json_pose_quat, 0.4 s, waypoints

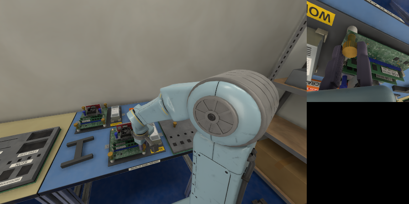R 374 118 48, 0 0 -100, -63 78 0, 22. Camera 26 160 526, 82 -23 -53, -28 -96 0
{"arm": {"position": [0.374, 0.118, 0.048], "rotation": [0.002, 0.335, -0.942, 0.000], "gripper": 0.022}}

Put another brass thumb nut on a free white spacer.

{"arm": {"position": [0.382, 0.120, 0.048], "rotation": [0.001, -0.055, -0.998, -0.001], "gripper": 0.017}}
